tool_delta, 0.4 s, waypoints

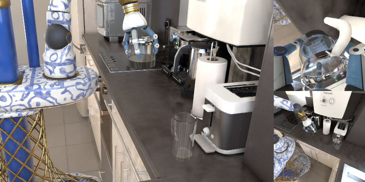R 23 263 1014, 26 95 -19, 74 -32 -59, 98, tips 0 -60 147, 48 27 147, -48 27 146. Camera 495, 1 38 93, 100 -2 0

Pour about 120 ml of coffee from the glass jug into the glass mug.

R465529465505507467485t500531497i457479487m543477487
